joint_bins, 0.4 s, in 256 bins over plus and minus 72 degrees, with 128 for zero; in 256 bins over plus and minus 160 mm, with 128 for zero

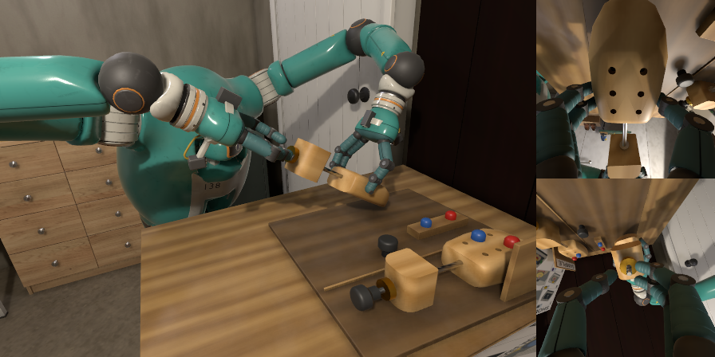R joints 112 99 -74 126 -44 34 67, 466 -115 1024, 26 81 -53, -89 41 19, 24, tips 0 -21 145, 12 21 146, -12 19 147. L joints 137 63 -109 95 -35 57 20, 510 52 922, -16 -52 -84, 95 -31 0, 75, tips 0 47 145, 12 -46 146, -12 -43 146. Torso joints 370. Base. Camera 789 -464 1160, -66 65 -37, 72 69 -8

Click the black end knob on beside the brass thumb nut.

135 115 132 104 118 159 110 84 128 123 128 128 133 128 128 133 128 129 124 128 128 125 128 129 122 128 128 128 128 128 128 128 128 128 128 128 128 128
